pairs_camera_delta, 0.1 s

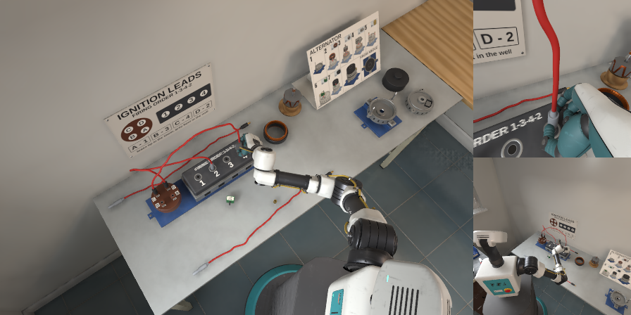R 11 -39 1420, -50 29 82, 17 -89 42, 5, tips 19 32 107, 19 59 108, 6 45 62, -10 43 56, -22 42 51. Base. Camera 1374, -1 -43 -90

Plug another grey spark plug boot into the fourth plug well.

position x=+3 y=+7 z=+9 rotation rx=-1.2 ry=+5.8 rz=-2.7 grip=-5 thumb thumb_x=+0 thumb_y=+17 thumb_z=-9 index index_x=+3 index_y=-17 index_z=-11 middle middle_x=+0 middle_y=+0 middle_z=+0 ring ring_x=+0 ring_y=+0 ring_z=+0 little little_x=+1 little_y=-1 little_z=+1 | base forward=+0 left=+0 turn_left=+0.0
